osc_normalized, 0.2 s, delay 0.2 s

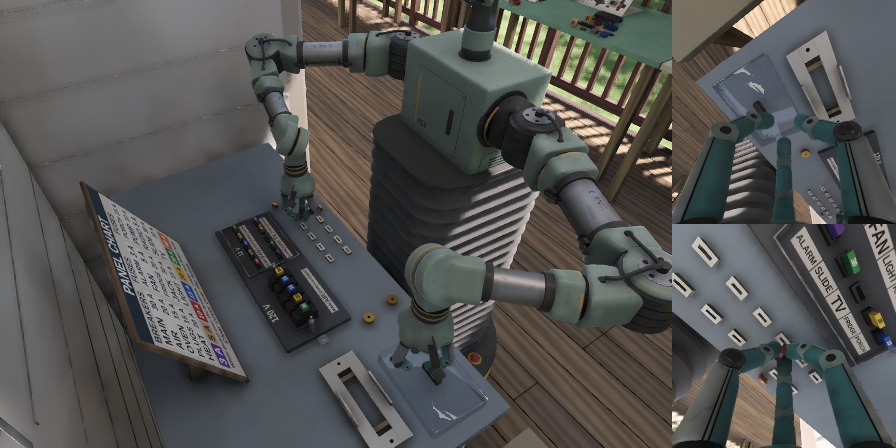R 389 -156 57, -2 3 -100, 44 -90 -3, 3, tips 0 -12 146, 7 5 145, -6 4 145. L 403 398 160, 0 0 -100, 100 7 0, 27, tips 0 22 147, 19 -11 147, -19 -11 147. Base. Camera 726 704 901, -33 -64 -69, -89 46 -1

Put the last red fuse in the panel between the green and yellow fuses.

[0.124, 0.007, 0.000, 0.016, -0.013, -0.584, 1.00, 0.000, 0.000, 0.000, 0.000, 0.000, 0.000, 0.000, 0.000, 0.000, 0.000, 0.000, 0.000, 0.000, 0.000, 0.000, 0.62, 0.000, 0.000, 0.000, 0.000, 0.000, 0.000, 0.000, 0.000, 0.000, 0.000, 0.000, 0.000]
